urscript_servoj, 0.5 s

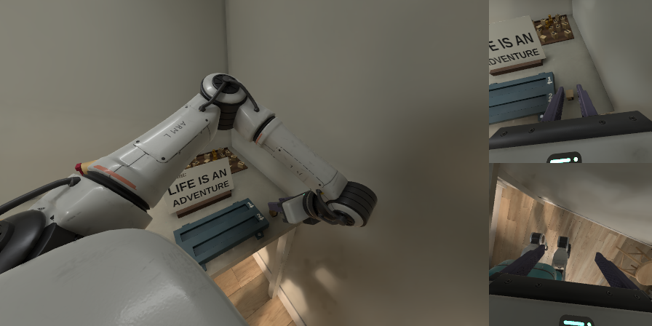R joints 135 51 -94 129 -49 96 -101, 273 -182 226, 0 0 -100, 0 -100 0, 128. L joints 108 20 -121 107 -100 102 -26, 462 246 56, 22 67 -71, 95 -31 0, 32. Torso joints 248. Base. Head 45 34. Camera 132 63 456, 58 59 -56, 71 -70 0
servoj([2.3517, 0.8930, -1.6484, 2.2467, -0.8541, 1.6786, -1.7666]) # right
rq_move(0) # right
servoj([1.8928, 0.3468, -2.1204, 1.8613, -1.7373, 1.7858, -0.4570]) # left
rq_move(191) # left
set_torso([0.248])
set_base([0.000, 0.000, 0.0000])
set_head([0.7910, 0.5896])

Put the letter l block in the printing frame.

servoj([1.8300, 0.3366, -2.1544, 1.8591, -1.7868, 1.7522, -0.4124]) # left
set_base([0.000, 0.000, 0.0001])
set_head([0.7886, 0.5894])
